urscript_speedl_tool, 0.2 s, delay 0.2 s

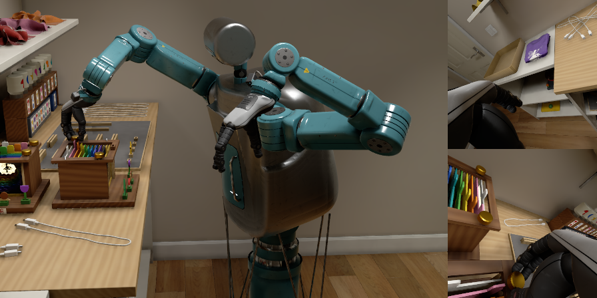R -430 486 1687, 0 100 0, -77 0 63, 18, tips 9 31 124, 24 64 125, 7 64 125. L 34 392 1200, 0 100 0, 73 0 69, 96, tips 15 12 123, 21 -106 124, 4 -106 125. Base. Camera 638, 0 30 96, 100 -1 0

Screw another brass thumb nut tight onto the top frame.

speedl(in_tool([0.000, 0.004, 0.002, 0.02, 0.00, -2.06]), a=5) # right
rq_move(194) # right
set_thumb([-0.001, -0.005, 0.001]) # right
set_index([0.000, 0.000, 0.000]) # right
set_middle([0.000, 0.000, 0.000]) # right
speedl(in_tool([0.000, 0.000, 0.000, 0.00, 0.00, 0.00]), a=5) # left
rq_move(0) # left
set_thumb([0.000, 0.000, 0.000]) # left
set_index([0.000, 0.000, 0.000]) # left
set_middle([0.000, 0.000, 0.000]) # left
set_base([0.000, 0.000, 0.00])
